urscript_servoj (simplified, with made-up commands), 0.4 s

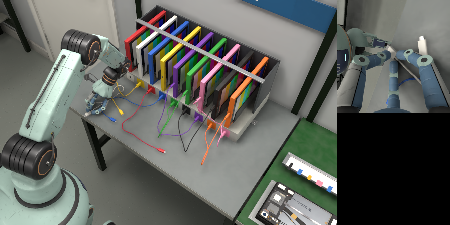R joints -16 55 84 19 74 17, 350 205 21, -69 16 -71, 69 -15 -70, 13, tips 0 -15 147, 13 7 147, -13 8 147. Torso joints 281. Base. Camera -179 -655 1205, 48 38 -79, 61 -79 -1
servoj([-0.2876, 0.9606, 1.4743, 0.3381, 1.2997, 0.3011])
rq_move(231)
set_thumb([0.000, -0.015, 0.147])
set_index([0.013, 0.007, 0.147])
set_middle([-0.013, 0.008, 0.147])
set_torso([0.281])
set_base([0.000, 0.000, 0.0000])

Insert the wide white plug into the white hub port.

servoj([-0.2876, 0.9718, 1.4696, 0.3384, 1.2931, 0.2990])
set_index([0.012, 0.008, 0.147])
set_middle([-0.012, 0.007, 0.147])
set_base([0.000, 0.000, 0.0002])
